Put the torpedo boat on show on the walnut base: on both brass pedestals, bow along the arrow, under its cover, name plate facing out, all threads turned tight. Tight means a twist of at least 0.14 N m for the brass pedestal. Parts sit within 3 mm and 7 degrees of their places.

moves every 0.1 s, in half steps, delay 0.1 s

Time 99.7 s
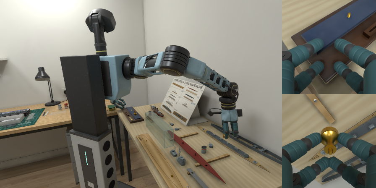C515 R598598437512599497519500598018t519484630i519519631m481505627r481495627e531509409 L449618607577557472466500406013t519515631i519485631m481485631r481515631e365569562

R461476667502414501500 Lm500503499
R447480663502412501500
R433484656502412501500
R417490648500412500500e541516529
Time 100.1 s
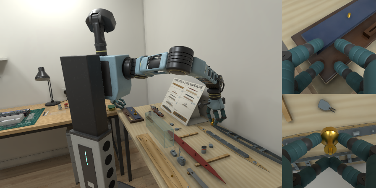C515 R593594461512599503476500597018t519484630i519519631m481505627r481495627e536509412 L449618607577557472466500406013t519515631i519485631m481485631r481515631e365569562

R404496641500414500500e541518529
R395500635502416499500e544522536
R392502632502416501500
R390504632501416502500
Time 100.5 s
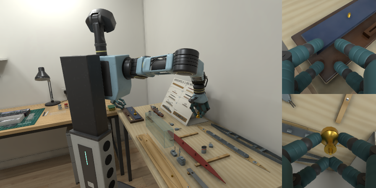C515 R579593485510599507433501574018t519484630i519519631m481505627r481495627e543511417 L449618607577557472466500406013t519515631i519485631m481485631r481515631e365569562

R390506632501416502500
R390506632501416502500
R392506632501416502500
R392506632502416501500
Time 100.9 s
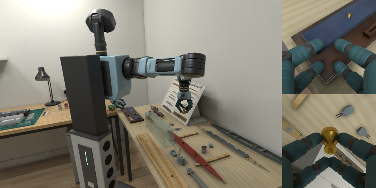C515 R559595510504599511404501528018t519484630i519519631m481505627r481495627e557519433 L449618607577557472466500406013t519515631i519485631m481485631r481515631e365569562

R394508633502416501500 Lr500501500
R392508632502416501500e541552650
R389508628501416502500 Lr500501500
R383508623500416500500 Lr500499500
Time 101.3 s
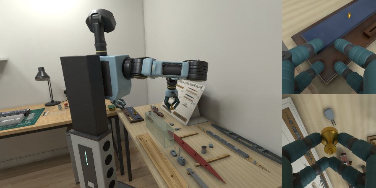C515 R541596532497599512402500480018t519484630i519519631m481505627r481495627e565528457 L449618607577557472466500406013t519515631i519485631m481485631r481516631e365569562

R377508617502416499500t499517493i501471485
R372510610502416499500 Lm500502500
R368510605502416501500
R363510602502416501500e446520657
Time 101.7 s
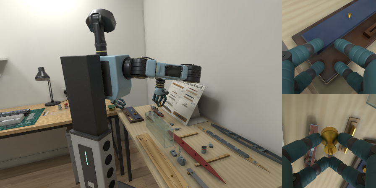C515 R521598551493599509423500437018t518484630i519519631m481505627r481495627e563535484 L449618607577557472466500406013t519515631i519485631m481485631r481516631e364569562

R363510600502416499500e430516653 Lm500501500
R362512598502416499500e414514646
R362516596502416499500e399514636
R361522592501416502500 Lr500498501
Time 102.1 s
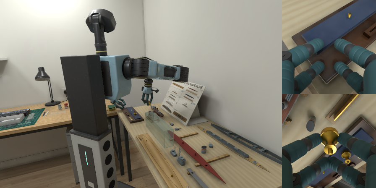C515 R498600568489599504461500408018t518484630i519518631m481505627r481495627e550537509 L449618607577557472466500406013t519515631i519485631m481485631r481516631e364569562

R359530586502418501500
R362538575502420501500
R374546564502426499500
R402548546502442499500
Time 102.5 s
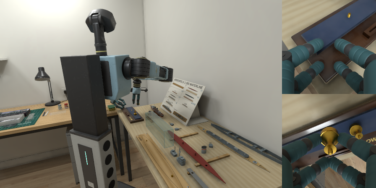C515 R478604580488599499502499400018t518484630i519518631m481505627r481495627e534539523 L449618607577557472466500406013t519515631i519485631m481485631r481515631e364569562

R434548532502462499500 Lr500499500
R467534517504480501500
hold
R501506502
